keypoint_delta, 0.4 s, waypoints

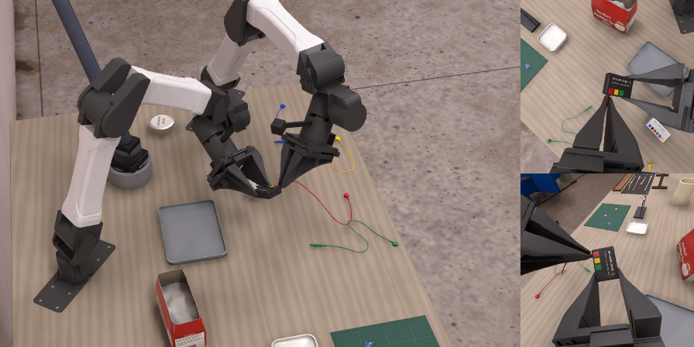R 1 1168 1277, 54 50 -68, -75 -8 -65, 34. L 47 1147 1272, -31 84 -44, -66 15 74, 5. Camera 1311, 0 66 75, 100 0 0

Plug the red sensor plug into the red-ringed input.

R500500500492499493507501506 L500500499491502512511498490
